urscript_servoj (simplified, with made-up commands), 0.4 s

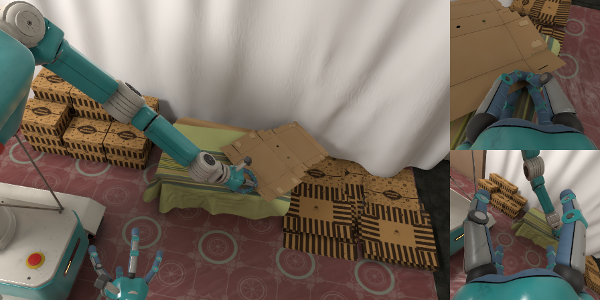R joints 43 23 -10 90 105 -88 32, 456 -71 446, -31 94 -15, 90 25 -35, 126, tips 0 -73 123, 72 0 123, 0 72 123, -72 0 123. L joints 59 23 -34 42 156 35 40, 724 325 212, 76 27 -59, 63 -52 57, 0, tips 0 6 122, 6 0 124, 0 -7 123, -6 0 123. Torso joints 19. Camera 661 -401 1263, -4 63 -78, 99 15 7
right: servoj([0.7583, 0.4007, -0.1822, 1.5625, 1.8264, -1.5435, 0.5519])
right: rq_move(0)
right: set_thumb([0.000, -0.073, 0.123])
right: set_index([0.072, 0.000, 0.123])
right: set_middle([0.000, 0.072, 0.123])
right: set_ring([-0.072, 0.000, 0.123])
left: servoj([1.0280, 0.4010, -0.5983, 0.7325, 2.7201, 0.6096, 0.6965])
left: rq_move(255)
left: set_thumb([0.000, 0.006, 0.122])
left: set_index([0.006, 0.000, 0.124])
left: set_middle([0.000, -0.007, 0.123])
left: set_ring([-0.006, 0.000, 0.123])
set_torso([0.019])

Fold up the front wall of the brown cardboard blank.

right: servoj([0.7599, 0.4009, -0.1822, 1.5628, 1.8262, -1.5432, 0.5539])
left: servoj([1.0157, 0.4020, -0.5776, 0.7551, 2.7411, 0.6165, 0.6539])
left: set_thumb([0.000, -0.022, 0.099])
left: set_index([-0.032, 0.000, 0.083])
left: set_middle([0.000, 0.030, 0.086])
left: set_ring([0.029, 0.000, 0.085])
